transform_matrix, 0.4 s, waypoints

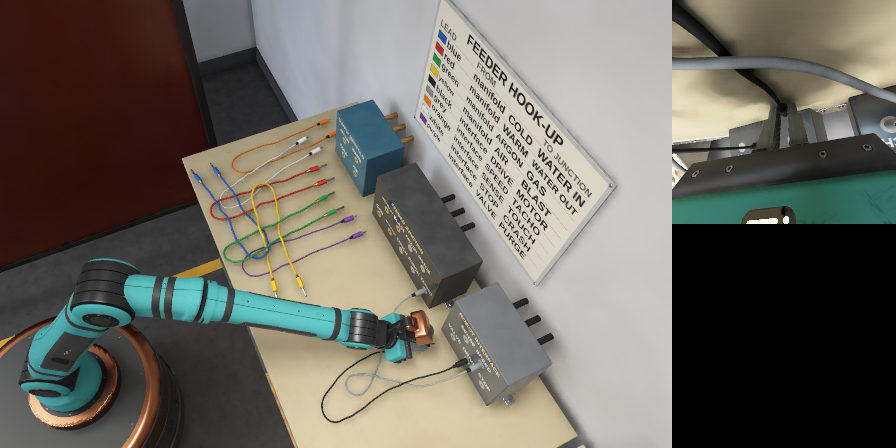R 866 -609 16, 65 -41 -64, 54 84 0, 12. Camera 374 -826 1352, 34 40 -85, 79 -62 3
matrix: -0.542 0.535 0.648 0.866 0.345 0.845 -0.410 -0.609 -0.766 0.001 -0.643 0.016; gripper: 0.012

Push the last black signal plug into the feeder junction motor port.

matrix: -0.551 0.512 0.659 0.861 0.329 0.859 -0.393 -0.605 -0.767 0.000 -0.642 0.064; gripper: 0.000
